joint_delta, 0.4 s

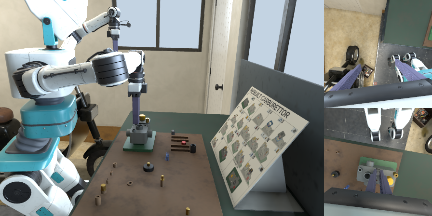R joints 105 38 -95 113 -77 89 -91, 397 -130 111, 0 0 -100, 25 97 0, 12. L joints 169 66 -136 98 -59 115 -153, 336 414 317, 0 0 -100, 0 -100 0, 128. Torso joints 299. Base. Camera 293 -1062 455, 21 93 -29, 98 -22 2

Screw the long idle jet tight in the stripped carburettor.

R527499469500513479989488 L500499500499501500500500 B500500500
